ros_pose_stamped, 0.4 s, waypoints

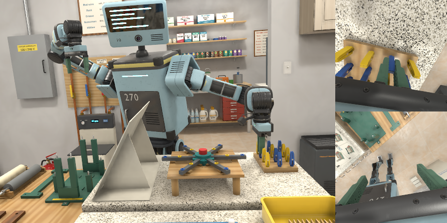R 326 -191 1317, 0 0 -100, 0 -100 0, 110. L 173 660 950, 0 0 -100, -90 -44 0, 12. Base. Camera 1293 885 1336, -85 -50 -18, -50 86 -6
right_pose: {position: {x: 0.3260, y: -0.1905, z: 1.3168}, orientation: {x: 1.000, y: 0.001, z: 0.001, w: 0.002}}
right_gripper: {position: 0.1100}
left_pose: {position: {x: 0.1730, y: 0.6604, z: 0.9496}, orientation: {x: 0.849, y: -0.529, z: 0.000, w: 0.002}}
left_gripper: {position: 0.0116}
base: {forward: 0.0000, left: 0.0000, turn_left: 0.000}

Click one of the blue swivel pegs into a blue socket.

right_pose: {position: {x: 0.3261, y: -0.1905, z: 1.3168}, orientation: {x: 1.000, y: 0.001, z: 0.000, w: 0.002}}
left_pose: {position: {x: 0.1729, y: 0.6605, z: 0.9686}, orientation: {x: 0.849, y: -0.529, z: 0.000, w: 0.002}}
left_gripper: {position: 0.0005}
base: {forward: 0.0000, left: 0.0002, turn_left: 0.000}
